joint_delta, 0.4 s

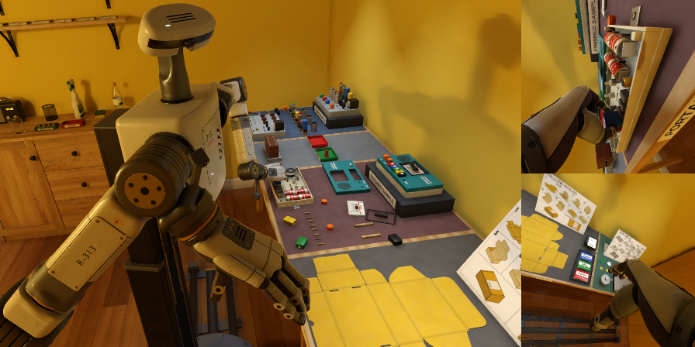R joints -50 71 96 119 93 -98 10, 325 -504 490, 0 0 -100, 100 0 0, 96, tips 15 -12 123, 21 106 124, 4 106 125, -13 107 122, -28 104 102. L joints -24 82 -55 110 -30 -79 95, 211 593 46, -7 77 -63, -98 -16 -9, 14, tips 15 -27 124, 15 -67 125, 7 -45 63, -10 -43 56, -22 -42 51. Torso joints 819. Base. Camera 408 -871 891, -16 86 -48, 99 16 -5

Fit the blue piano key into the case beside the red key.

R500500500499500500499500 L498506500503500502505505t500503500i500496500m500500500r500500500l500500500 B500500500
